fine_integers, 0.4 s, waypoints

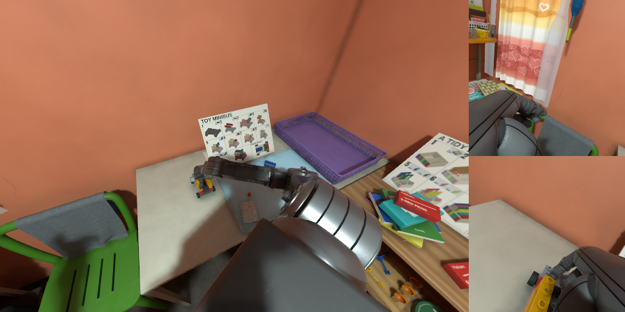R 519 -291 843, 13 23 -96, 93 -37 3, 41, tips 12 3 104, 12 74 105, 5 38 52, -8 36 47, -18 35 43. L 427 345 1199, 35 -72 -60, -90 -43 -1, 81, tips 13 10 103, 18 -89 104, 3 -89 105, -11 -90 102, -24 -88 86. Base. Head -50 44. Camera 106 -62 1427, 47 -55 -69, -76 -65 0
51944,-29135,84269,-24780,-16910,-3605,4076,1236,259,10447,1222,7370,10497,513,3819,5237,-815,3578,4729,-1822,3483,4304,42742,34456,119874,20696,-13103,10496,8060,1264,1029,10332,1775,-8899,10427,333,-8948,10526,-1056,-9013,10209,-2365,-8786,8575,0,0,0,-8681,7607

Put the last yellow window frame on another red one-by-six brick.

51906,-29056,83982,-24874,-16815,-3682,2569,1243,1549,10450,1312,6095,10447,516,3820,5230,-826,3506,4776,-1795,3485,4301,42714,34478,119879,20699,-13107,10496,8060,1264,1029,10332,1775,-8898,10428,333,-8947,10526,-1057,-9014,10208,-2365,-8785,8576,3,11,3,-8675,7607
